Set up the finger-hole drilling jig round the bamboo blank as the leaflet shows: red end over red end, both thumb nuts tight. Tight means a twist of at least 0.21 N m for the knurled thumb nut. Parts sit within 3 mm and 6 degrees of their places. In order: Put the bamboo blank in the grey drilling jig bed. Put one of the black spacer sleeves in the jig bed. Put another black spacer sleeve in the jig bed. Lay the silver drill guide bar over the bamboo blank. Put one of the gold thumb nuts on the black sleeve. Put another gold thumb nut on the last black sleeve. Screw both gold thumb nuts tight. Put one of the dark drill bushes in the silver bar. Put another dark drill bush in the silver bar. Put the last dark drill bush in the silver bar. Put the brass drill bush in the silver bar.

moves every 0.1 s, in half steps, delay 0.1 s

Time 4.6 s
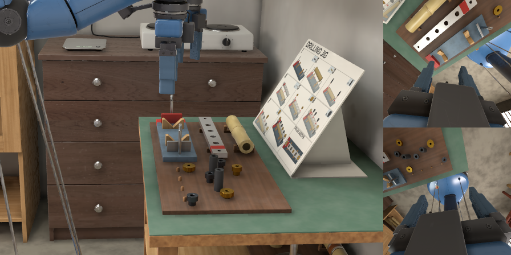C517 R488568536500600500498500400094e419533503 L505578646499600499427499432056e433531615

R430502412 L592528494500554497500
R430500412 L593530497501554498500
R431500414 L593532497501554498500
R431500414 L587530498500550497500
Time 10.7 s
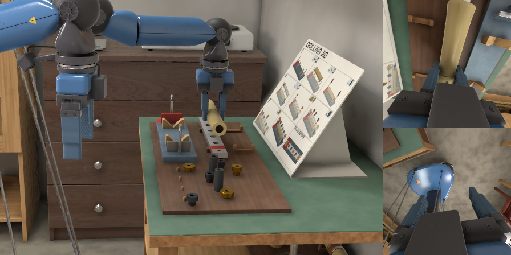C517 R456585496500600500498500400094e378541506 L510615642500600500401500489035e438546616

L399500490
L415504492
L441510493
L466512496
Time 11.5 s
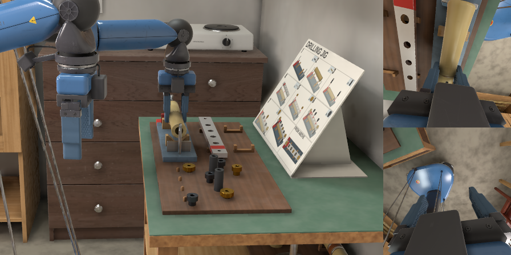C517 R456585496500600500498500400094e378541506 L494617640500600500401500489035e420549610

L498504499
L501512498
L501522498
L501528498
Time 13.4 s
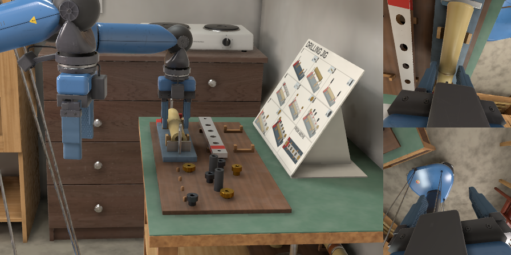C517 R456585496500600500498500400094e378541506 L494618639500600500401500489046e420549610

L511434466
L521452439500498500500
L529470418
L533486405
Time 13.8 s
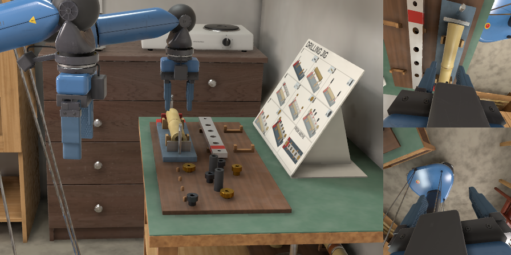C517 R456585496500600500498500400094e378541506 L497605629500600500401500488046e420549609

L534494399
L533498398497498500500
L533498398
L536498398
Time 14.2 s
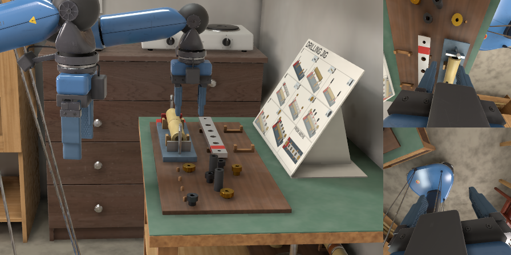C517 R456585496500600500498500400094e378541506 L504604607500600500401500487046e426548608

L536498398500498500500
L533498398
L534500397
L534502397
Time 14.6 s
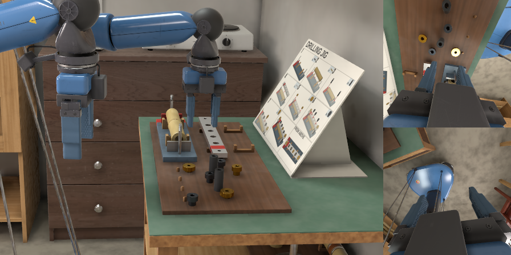C517 R456585496500600500498500400094e378541506 L512603585500600501401500486046e436547603

R500500500 L531510404497498500500
L528524415
L522538437
L513544465
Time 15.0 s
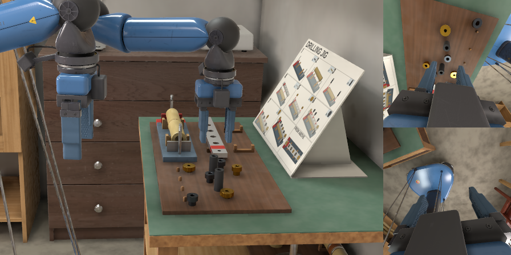C517 R456585495500600500498500400094e378541506 L519607565499600500401499486046e447543596

L505534486
L501516496
hold
hold
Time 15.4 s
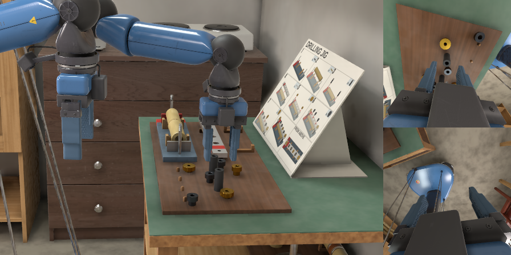C517 R456585496500600500498500400094e378541506 L520613562499600500401499486046e448542595

hold
L500522500
L502544501
L502548501
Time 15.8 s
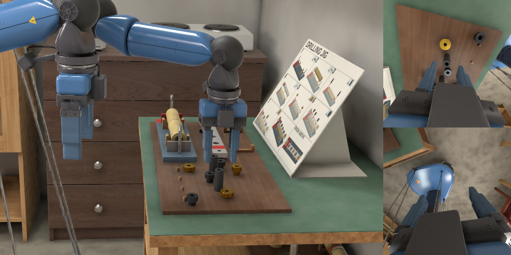C517 R456585495500600500498500400094e378541506 L520618562499600500401499486046e449542594

L500540500
L500522500
hold
hold
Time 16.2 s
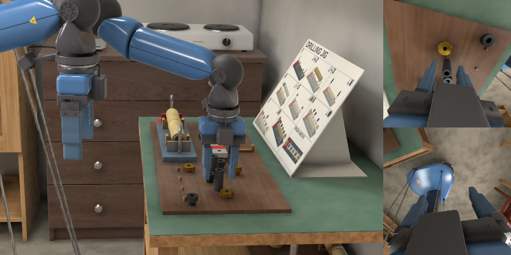C517 R456585496500600500498500400094e378541506 L520624562499600500401499486046e451541593

hold
hold
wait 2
L500500497
hold
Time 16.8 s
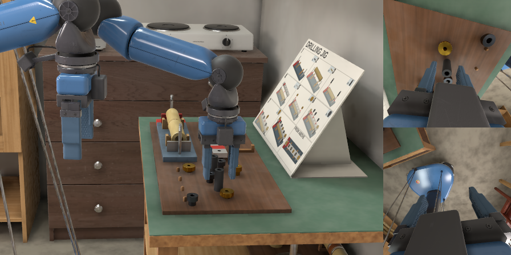C517 R456585496500600500498500400094e378541506 L520624562500600500401500486046e451541593

hold
hold
L500498500501500498460
L500498500501500498460
L499500502500500500460
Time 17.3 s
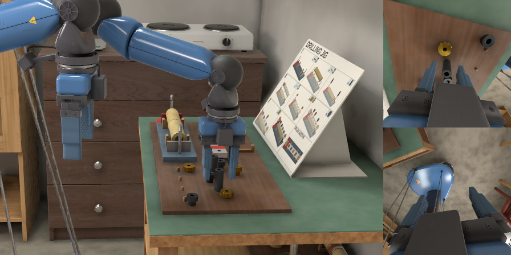C517 R456585496500600500498500400094e378541506 L520624562500600500401500486046e450541593

hold
L500500500
L500500500500500500467
hold
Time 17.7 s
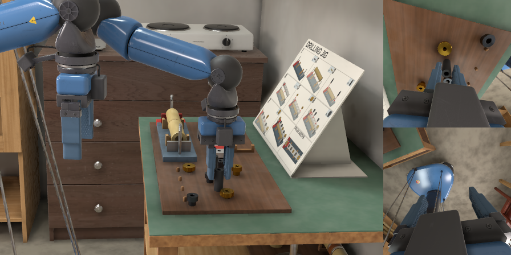C517 R456585496500600500498500400094e378541506 L520624562500600500401500486020e450541593

hold
L500486500
L500466500
L497448505
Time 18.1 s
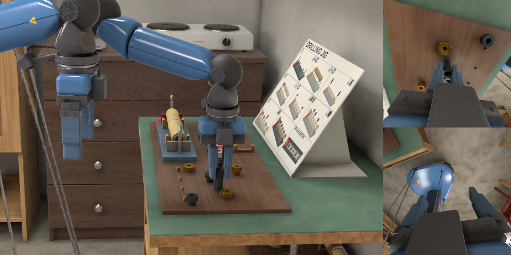C517 R456585496500600500498500400094e378541506 L520620562500600500401500486019e449542594

L491436516
L481436538
L469444561
L459456579
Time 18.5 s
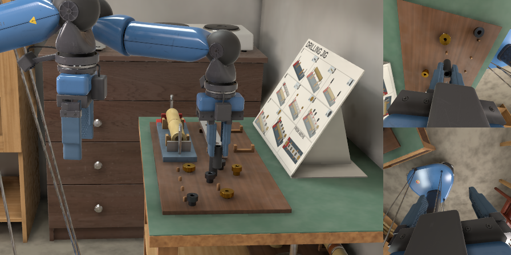C517 R456585495500600500498500400094e378541506 L516607570501600500401500486019e441545599

L454466585
L455470588
L455472588
L455476588
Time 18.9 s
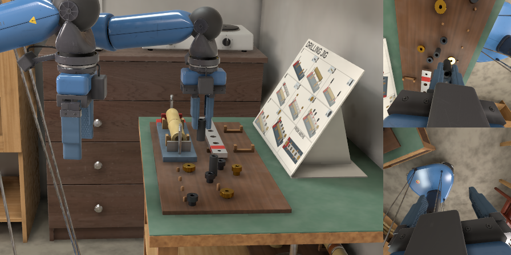C517 R456585496500600500498500400094e378541506 L507600586501600499401500486019e428548606

L455480588
L462490574
L474506550
L485512528
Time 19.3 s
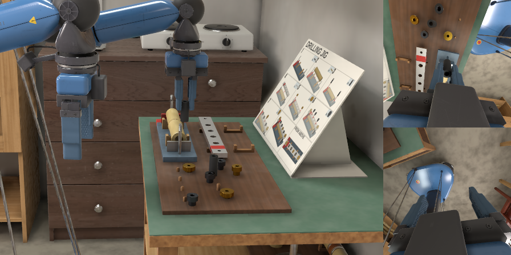C517 R456585496500600500498500400094e378541506 L498597603500600499401500486019e419549609

hold
L499502502
hold
hold
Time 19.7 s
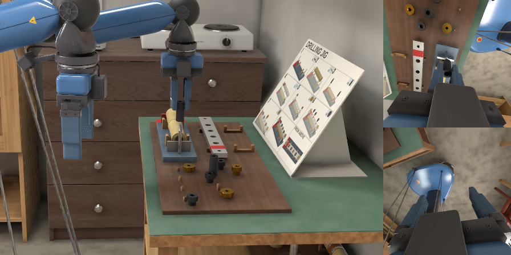C517 R456585495500600500498500400094e378541506 L497598606500600500401500486019e418549609

L502510501
L503522502
L503538502
L500552500
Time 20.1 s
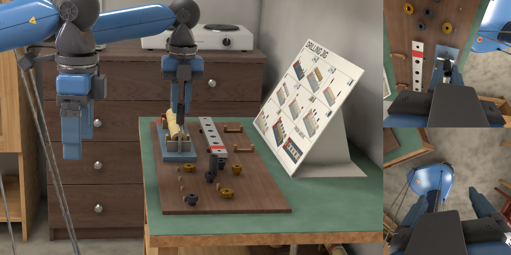C517 R456585496500600500498500400094e378541506 L498602606500600500401500486019e418549609

L500562500
L499566502
L499558502
L500544500
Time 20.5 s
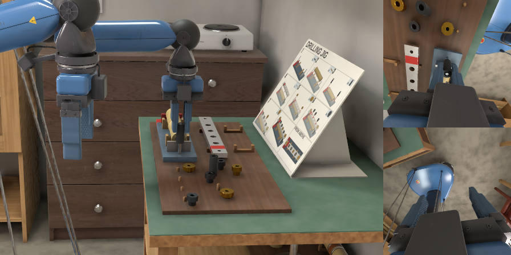C517 R456585496500600500498500400094e378541506 L497616606500600500401500486019e418549609

L500522500
hold
L500502500
hold
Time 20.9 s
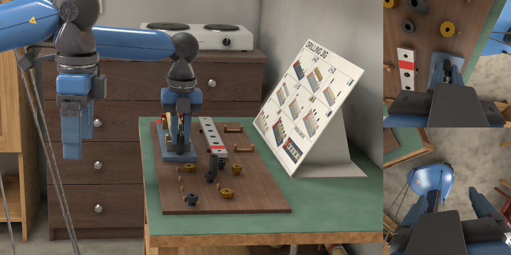C517 R456585495500600500498500400094e378541506 L498620606500600500401500486019e419549609

L500502500500502500527
hold
L500502500500500500500
hold
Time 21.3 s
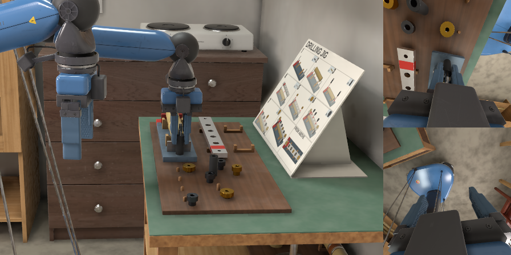C517 R456585496500600500498500400094e378541506 L497620606500600500401500486030e419549609

hold
hold
L498496499
L500478500
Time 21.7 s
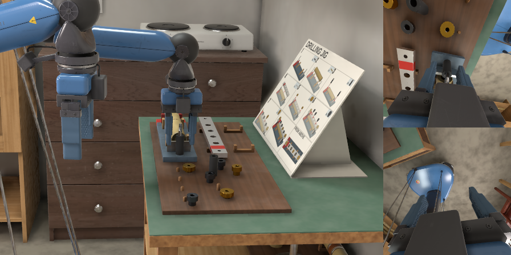C517 R456585496500600500498500400094e378541506 L497619606500600500401500486046e418549609

L500458500
L500440500
L502432497500496500500
L514448483500480500500
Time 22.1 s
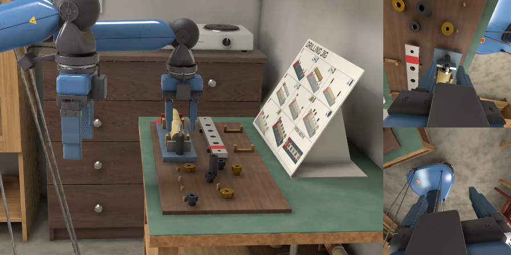C517 R456585496500600500498500400094e378541506 L498606605501600500402501483046e417549609

L530472465500462500500
L548496446499442502500
L560512432499426502500
L564524427500422500500
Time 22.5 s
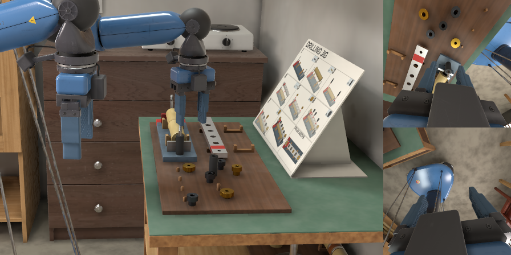C517 R456585496500600500498500400094e378541506 L507606595500600500416500446046e428548607

L558530431500426500500
L543532450500444500500
L525530471498466499500
L511518488498484499500
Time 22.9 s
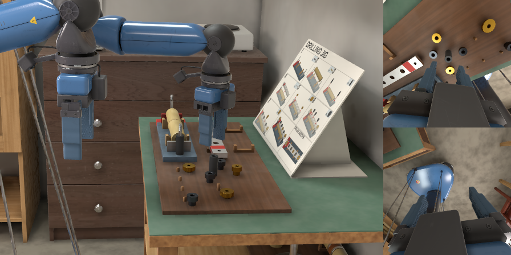C517 R456585495500600500498500400094e378541506 L517613583500600500446500416046e440546603

hold
hold
hold
L500522500
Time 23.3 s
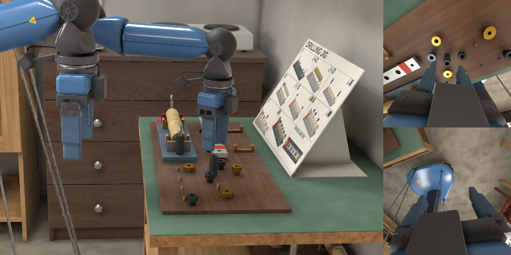C517 R456585496500600500498500400094e378541506 L518613583500600500448500415046e441546603

L500544500
L500548500
L500540500
L500522500
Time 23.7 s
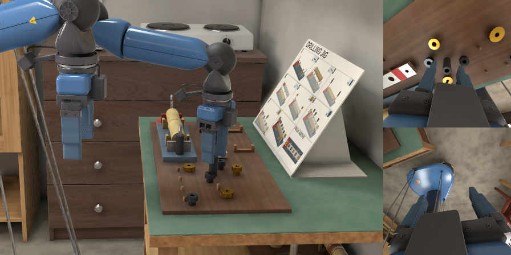C517 R456585496500600500498500400094e378541506 L518623583500600500448500415046e443545602

hold
hold
L497500500500500500460
L499500502500500500460
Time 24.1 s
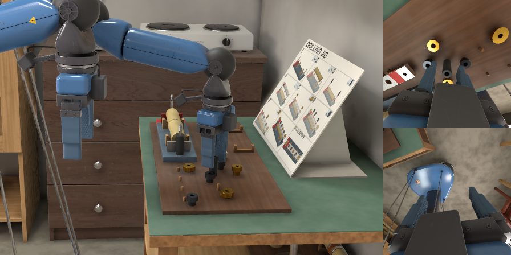C517 R456585496500600500498500400094e378541506 L518624583500600500448500415046e443545602

L500500500500500500460
hold
L500500500500500500465
hold
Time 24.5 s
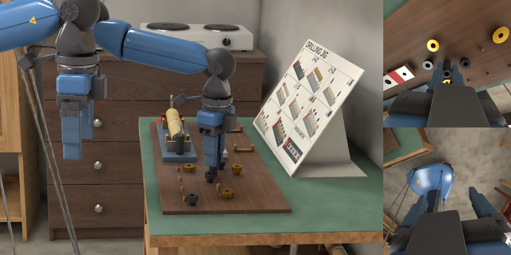C517 R456585496500600500498500400094e378541506 L518624583500600500448500415019e443545602

L500494500
L500474500
L498452503500498500500
L494436515500490500500
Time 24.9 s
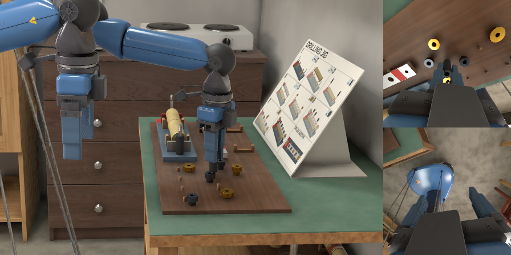C517 R456585496500600500498500400094e378541506 L518618583500600500448500414019e441545603

L490432532500478500500
L482446561500458500500
L475462588500440500500
L470474601500430503500
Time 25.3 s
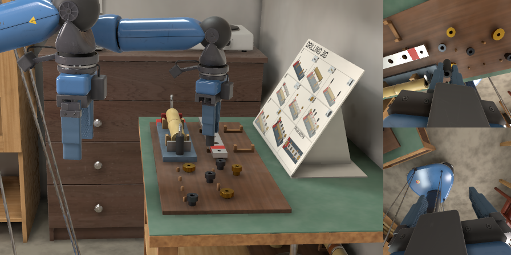C517 R456585495500600500498500400094e378541506 L514606596501600500477500403019e434547606

L468484605500428503500
L467488606502428501500
L468486607502426501500
L469486606502426501500
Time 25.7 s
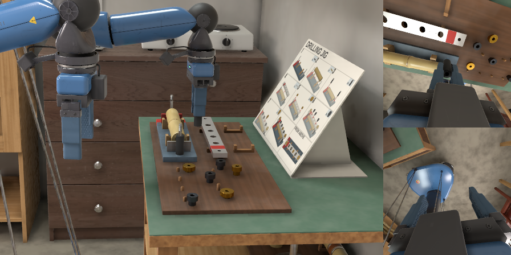C517 R456585496500600500498500400094e378541506 L506602619500600499532499405019e427548610

L467488606502426501500
L467488606502426501500
L468486607503426500500
L468486607503426500500
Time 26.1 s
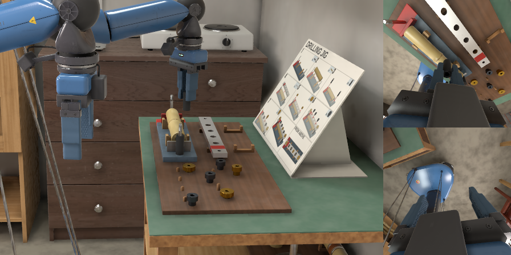C517 R456585496500600500498500400094e378541506 L498599646501600500582499442019e425548612

L468488607502426501500
L468490607502426501500
L470492601500430500500
L475500580500444500500
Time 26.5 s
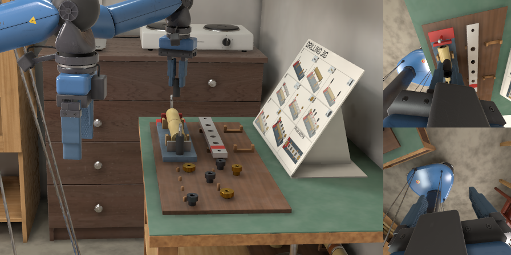C517 R456585496500600500498500400094e378541506 L492597665501600499599499487019e429548617

L482508556502462501500
L492508529502480501500
hold
hold
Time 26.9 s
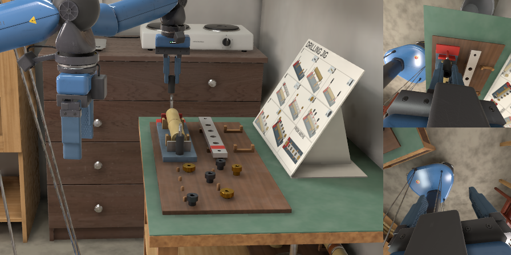C517 R456585496500600500498500400094e378541506 L490598673500600500600500505019e430547620

hold
L500510500
L502522501
L503538500
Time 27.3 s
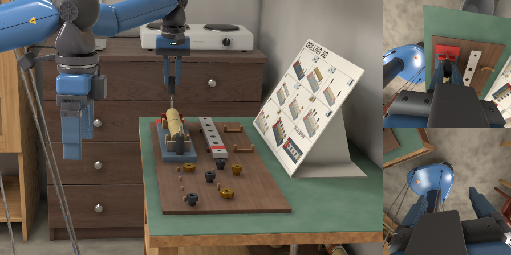C517 R456585496500600500498500400094e378541506 L490602673500600500600500505019e430547620

L501552498
L500562500
L500566500
L500556500
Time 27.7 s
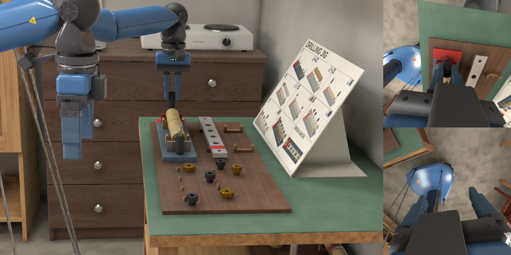C517 R456585496500600500498500400094e378541506 L490614673500600500600500505019e431547620

L498542499
L498522499
L500506500
hold
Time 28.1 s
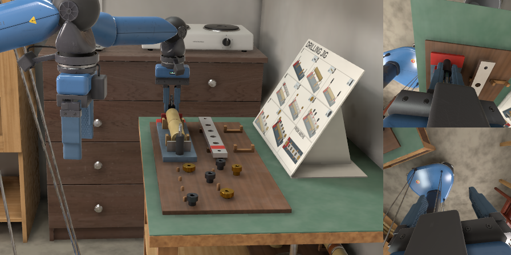C517 R456585495500600500498500400094e378541506 L490620673500600500600500505019e431547621

hold
L500502500500500500537
hold
hold
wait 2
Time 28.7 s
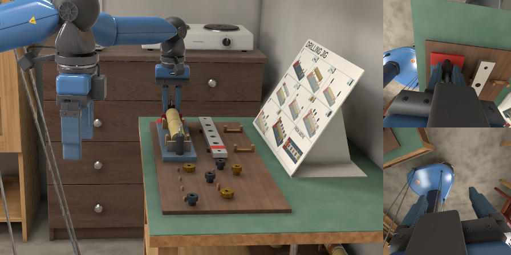C517 R456585496500600500498500400094e378541506 L490620673500600500600500505038e431547621

hold
hold
hold
L500496500
L500478500
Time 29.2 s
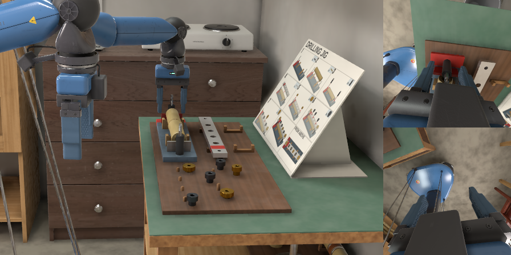C517 R456585496500600500498500400094e378541506 L490620673500600500600500505056e431547621

L500458500
L500438500
L502428497
L514444483
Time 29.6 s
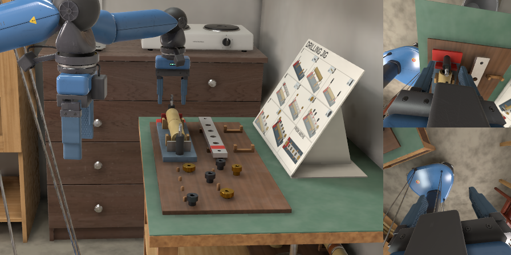C517 R456585496500600500498500400094e378541506 L490607673501600500600499505056e430547620

L530470468499498502500
L549496449500496500500
L562516433500496500500
L565526429500496500500
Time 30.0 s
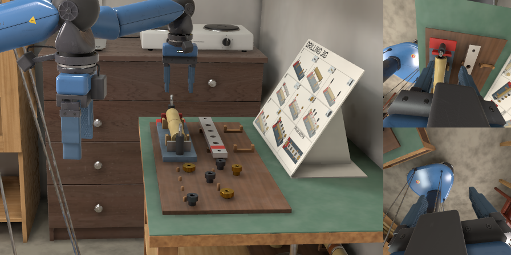C517 R456585496500600500498500400094e378541506 L498605664500600500600500507056e433547619

L565530429500496500500
L564534430498496499500
L561534435498496499500
L546532452
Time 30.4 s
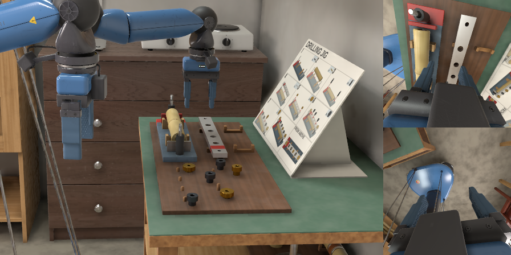C517 R456585495500600500498500400094e378541506 L513612648500600500599500510056e440545618

L530528468
L513516485
L503504495
L500500500
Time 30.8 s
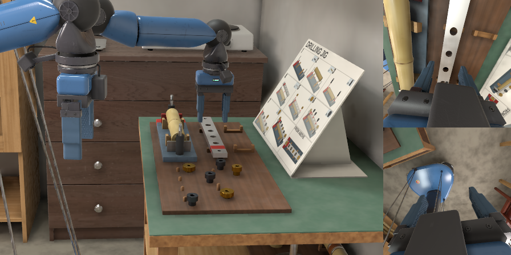C517 R456585496500600500498500400094e378541506 L518617642500600500599500511056e444544617

hold
L500502500
L500512500
L500526500
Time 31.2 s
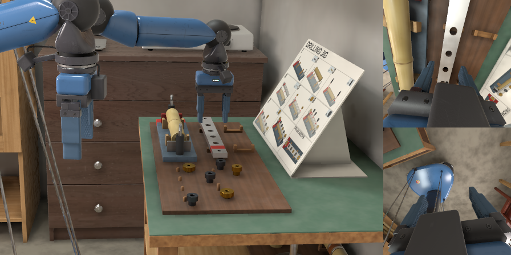C517 R456585496500600500498500400094e378541506 L518617642500600500599500511056e444544617

L502540501
L499548502
L499542502
L500528500
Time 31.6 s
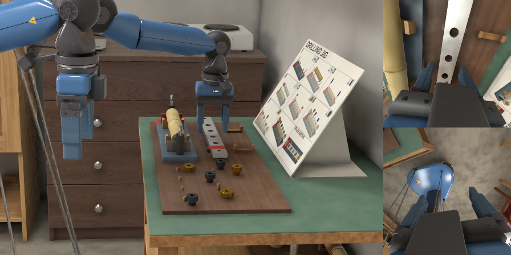C517 R456585496500600500498500400094e378541506 L518627642500600500599500511056e446543618

L500512500
hold
L498500499
hold
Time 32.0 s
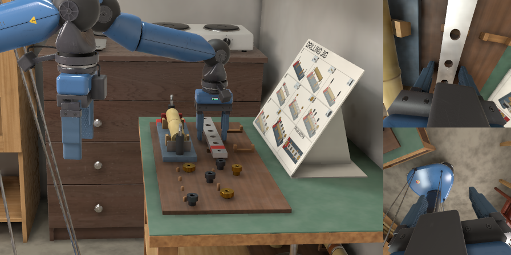C517 R456585496500600500498500400094e378541506 L518629643500600500599500511056e447543619

L500500500500500500460
L500500500500500500460
L500500500500500500460
hold
L500498500500500500460
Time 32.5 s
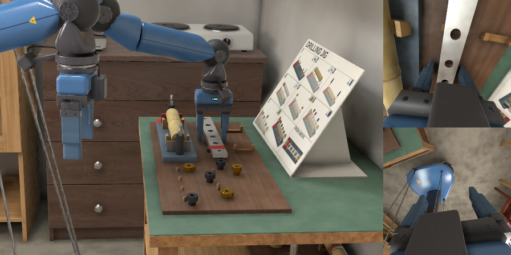C517 R456585496500600500498500400094e378541506 L518629642500600500599500511042e447543619

L500498500500500500464
L500494500
L500476500
L500452500
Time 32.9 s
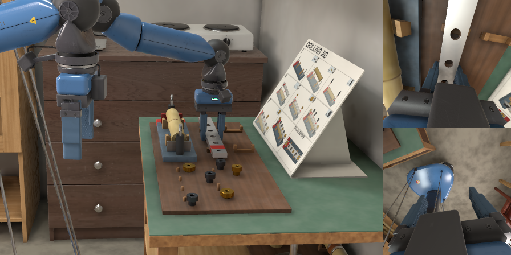C517 R456585496500600500498500400094e378541506 L518627642500600500599500511036e446544618

L500428500
L498412499500504500500
L494418498500520500500
L491438499500536500500
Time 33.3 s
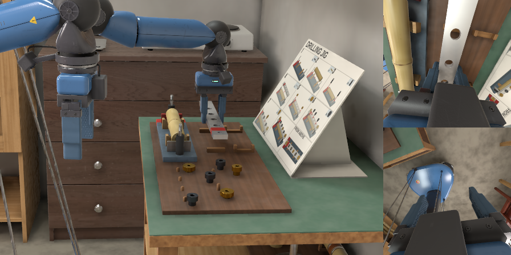C517 R456585496500600500498500400094e378541506 L518612642501600500600499507036e442545617

L486462500500552503500
L481478499500566503500
L480490498500572500500
L480496498500572500500
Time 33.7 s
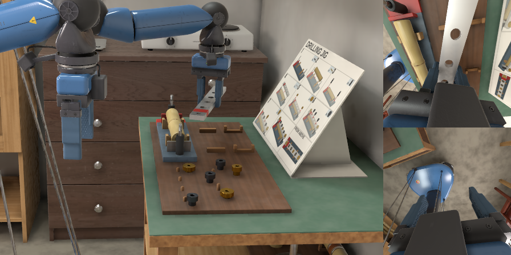C517 R456585496500600500498500400094e378541506 L514605642500600500590500457036e438546616

L481496496500572500500
L481496496500572500500
L478498497500572500500
L480496498500572500500
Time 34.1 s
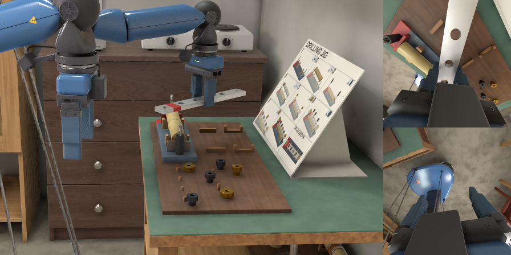C517 R456585496500600500498500400094e378541506 L510605641500600500553500415036e434547615

L480496498500572500500
L480496498500574500500
L480498498500572500500
L480498498500572500500
